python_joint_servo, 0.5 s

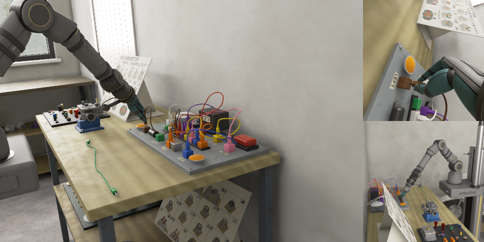R joints -11 37 9 102 -46 -8 -7, 580 192 67, 45 -19 -87, 48 88 5, 1, tips 13 30 104, 13 48 106, 6 38 55. Torso joints 580. Base. Camera 137 -942 378, 45 85 -26, 87 -48 -6
arm.servo_j([-0.187, 0.646, 0.154, 1.773, -0.803, -0.135, -0.124])
arm.gripper.move(0.001)
arm.move_thumb(0.013, 0.030, 0.104)
arm.move_index(0.013, 0.048, 0.106)
arm.move_middle(0.006, 0.038, 0.055)
torso.move(0.580)
base.move(0.000, 0.000, 0.000)

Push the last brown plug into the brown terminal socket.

arm.servo_j([-0.208, 0.667, 0.124, 1.768, -0.785, -0.156, -0.136])
arm.gripper.move(0.000)
arm.move_thumb(0.018, 0.059, 0.089)
arm.move_index(0.019, 0.018, 0.089)
arm.move_middle(0.006, 0.038, 0.054)
